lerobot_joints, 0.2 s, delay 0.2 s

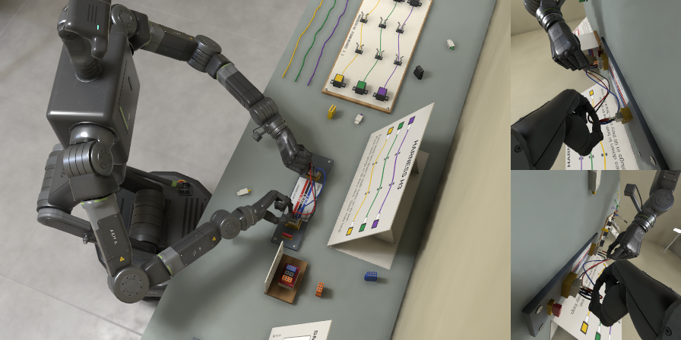R joints 24 51 -45 107 15 -16 -39, 542 -209 72, 92 -13 -36, 14 99 0, 0, tips 17 38 107, 19 52 109, 6 45 62, -10 44 56, -22 42 51. L joints 44 18 -58 83 44 -18 -67, 597 -52 78, 89 -19 -42, 14 98 -14, 0, tips 18 -39 107, 19 -51 109, 6 -45 63, -10 -43 56, -22 -42 51. Torso joints 304. Base. Camera 525 -959 1724, -5 47 -88, 100 5 -4
{"right_j1.pos": 24.0, "right_j2.pos": 51.4, "right_j3.pos": -45.0, "right_j4.pos": 107.0, "right_j5.pos": 14.6, "right_j6.pos": -16.2, "right_j7.pos": -38.7, "right_grip.pos": 0, "right_thumb_x.pos": 17.4, "right_thumb_y.pos": 37.9, "right_thumb_z.pos": 107.1, "right_index_x.pos": 19.0, "right_index_y.pos": 51.5, "right_index_z.pos": 109.0, "right_middle_x.pos": 6.5, "right_middle_y.pos": 45.4, "right_middle_z.pos": 62.2, "right_ring_x.pos": -9.9, "right_ring_y.pos": 43.7, "right_ring_z.pos": 55.9, "right_little_x.pos": -22.1, "right_little_y.pos": 42.1, "right_little_z.pos": 50.5, "left_j1.pos": 43.8, "left_j2.pos": 18.4, "left_j3.pos": -58.4, "left_j4.pos": 82.7, "left_j5.pos": 43.6, "left_j6.pos": -17.8, "left_j7.pos": -67.2, "left_grip.pos": 0, "left_thumb_x.pos": 18.1, "left_thumb_y.pos": -38.8, "left_thumb_z.pos": 106.9, "left_index_x.pos": 19.1, "left_index_y.pos": -50.8, "left_index_z.pos": 108.6, "left_middle_x.pos": 6.4, "left_middle_y.pos": -45.0, "left_middle_z.pos": 62.9, "left_ring_x.pos": -10.2, "left_ring_y.pos": -43.0, "left_ring_z.pos": 56.0, "left_little_x.pos": -21.8, "left_little_y.pos": -41.5, "left_little_z.pos": 51.0, "t1.pos": 304.0, "forward.pos": 0.0, "left.pos": 0.0, "turn_left.pos": 0.0}

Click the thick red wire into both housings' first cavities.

{"right_j1.pos": 22.5, "right_j2.pos": 50.9, "right_j3.pos": -44.3, "right_j4.pos": 106.9, "right_j5.pos": 13.6, "right_j6.pos": -15.9, "right_j7.pos": -38.7, "right_grip.pos": 0, "right_thumb_x.pos": 19.9, "right_thumb_y.pos": 55.1, "right_thumb_z.pos": 96.0, "right_index_x.pos": 22.9, "right_index_y.pos": 35.3, "right_index_z.pos": 96.1, "right_middle_x.pos": 6.5, "right_middle_y.pos": 45.1, "right_middle_z.pos": 62.3, "right_ring_x.pos": -10.0, "right_ring_y.pos": 43.8, "right_ring_z.pos": 56.0, "right_little_x.pos": -21.7, "right_little_y.pos": 42.1, "right_little_z.pos": 50.5, "left_j1.pos": 44.0, "left_j2.pos": 18.4, "left_j3.pos": -59.3, "left_j4.pos": 81.7, "left_j5.pos": 44.6, "left_j6.pos": -16.7, "left_j7.pos": -67.5, "left_grip.pos": 0, "left_thumb_x.pos": 21.0, "left_thumb_y.pos": -58.0, "left_thumb_z.pos": 93.8, "left_index_x.pos": 23.7, "left_index_y.pos": -32.0, "left_index_z.pos": 93.4, "left_middle_x.pos": 6.4, "left_middle_y.pos": -45.0, "left_middle_z.pos": 62.8, "left_ring_x.pos": -10.3, "left_ring_y.pos": -43.3, "left_ring_z.pos": 55.8, "left_little_x.pos": -21.4, "left_little_y.pos": -41.3, "left_little_z.pos": 51.5, "t1.pos": 303.7, "forward.pos": 0.0, "left.pos": 0.0, "turn_left.pos": 0.0}
